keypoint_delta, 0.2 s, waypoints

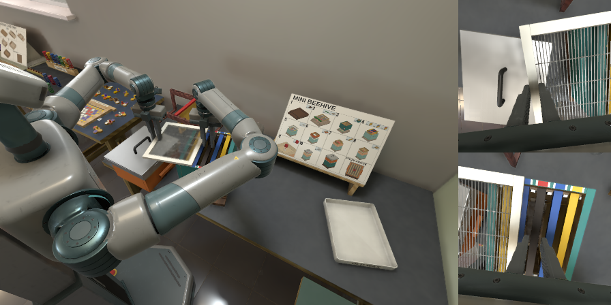R -83 662 716, 1 100 0, 98 -1 -21, 25. L -326 669 766, 0 100 0, 98 0 -21, 19. Base. Camera 902, 1 71 71, 100 -1 0

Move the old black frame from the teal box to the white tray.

R500508500500500500500501500 L499499500482501503519501496 B500500500
